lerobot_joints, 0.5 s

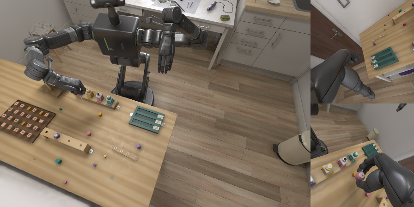R joints 110 30 -85 73 129 -86 -62, 524 -88 197, 1 0 -100, -31 95 0, 18, tips 14 29 124, 25 61 126, 6 62 125, -10 42 56, -22 41 51. L joints 154 79 -90 118 102 -104 41, 349 351 336, 0 0 -100, -100 0 0, 96, tips 15 12 123, 21 -106 124, 4 -106 125, -13 -107 122, -28 -104 102. Torso joints 190. Base. Camera 973 409 901, -54 -7 -84, -17 98 2
{"right_j1.pos": 110.4, "right_j2.pos": 30.3, "right_j3.pos": -85.2, "right_j4.pos": 72.6, "right_j5.pos": 129.2, "right_j6.pos": -85.8, "right_j7.pos": -62.4, "right_grip.pos": 19, "right_thumb_x.pos": 13.8, "right_thumb_y.pos": 29.0, "right_thumb_z.pos": 124.4, "right_index_x.pos": 25.2, "right_index_y.pos": 61.5, "right_index_z.pos": 125.9, "right_middle_x.pos": 6.0, "right_middle_y.pos": 62.4, "right_middle_z.pos": 124.9, "right_ring_x.pos": -10.0, "right_ring_y.pos": 42.0, "right_ring_z.pos": 56.4, "right_little_x.pos": -21.7, "right_little_y.pos": 41.4, "right_little_z.pos": 51.1, "left_j1.pos": 153.9, "left_j2.pos": 79.0, "left_j3.pos": -90.2, "left_j4.pos": 118.1, "left_j5.pos": 101.5, "left_j6.pos": -103.7, "left_j7.pos": 40.5, "left_grip.pos": 100, "left_thumb_x.pos": 15.1, "left_thumb_y.pos": 12.0, "left_thumb_z.pos": 123.1, "left_index_x.pos": 21.1, "left_index_y.pos": -105.7, "left_index_z.pos": 124.2, "left_middle_x.pos": 4.0, "left_middle_y.pos": -106.2, "left_middle_z.pos": 125.3, "left_ring_x.pos": -12.5, "left_ring_y.pos": -106.9, "left_ring_z.pos": 121.5, "left_little_x.pos": -28.1, "left_little_y.pos": -104.4, "left_little_z.pos": 102.2, "t1.pos": 189.8, "forward.pos": 0.0, "left.pos": 0.0, "turn_left.pos": 0.0}

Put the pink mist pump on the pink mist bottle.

{"right_j1.pos": 107.1, "right_j2.pos": 21.1, "right_j3.pos": -83.1, "right_j4.pos": 77.3, "right_j5.pos": 133.1, "right_j6.pos": -97.3, "right_j7.pos": -81.0, "right_grip.pos": 3, "right_thumb_x.pos": 17.8, "right_thumb_y.pos": 50.0, "right_thumb_z.pos": 118.3, "right_index_x.pos": 21.2, "right_index_y.pos": 47.5, "right_index_z.pos": 120.9, "right_middle_x.pos": 5.7, "right_middle_y.pos": 54.2, "right_middle_z.pos": 121.7, "right_ring_x.pos": -10.0, "right_ring_y.pos": 42.7, "right_ring_z.pos": 55.7, "right_little_x.pos": -21.6, "right_little_y.pos": 42.1, "right_little_z.pos": 50.4, "left_j1.pos": 153.8, "left_j2.pos": 79.0, "left_j3.pos": -90.3, "left_j4.pos": 118.3, "left_j5.pos": 101.5, "left_j6.pos": -103.6, "left_j7.pos": 40.7, "left_grip.pos": 100, "left_thumb_x.pos": 15.1, "left_thumb_y.pos": 12.0, "left_thumb_z.pos": 123.1, "left_index_x.pos": 21.1, "left_index_y.pos": -105.7, "left_index_z.pos": 124.2, "left_middle_x.pos": 4.0, "left_middle_y.pos": -106.2, "left_middle_z.pos": 125.3, "left_ring_x.pos": -12.5, "left_ring_y.pos": -106.9, "left_ring_z.pos": 121.5, "left_little_x.pos": -28.1, "left_little_y.pos": -104.4, "left_little_z.pos": 102.2, "t1.pos": 190.6, "forward.pos": 0.0, "left.pos": 0.2, "turn_left.pos": 0.0}
